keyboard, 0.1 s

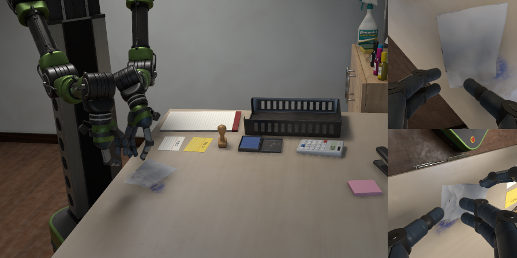R -253 607 1373, 20 87 45, 28 -49 82, 21, tips 0 -20 145, 12 18 146, -12 18 147. L -210 639 1463, -13 97 -22, 73 -5 -69, 30, tips 0 24 145, 12 -23 147, -12 -23 147. Camera 714, -2 36 93, 100 6 0

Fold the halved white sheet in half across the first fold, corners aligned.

R> x1 L> a17 f3 w4 k1 q1 j1
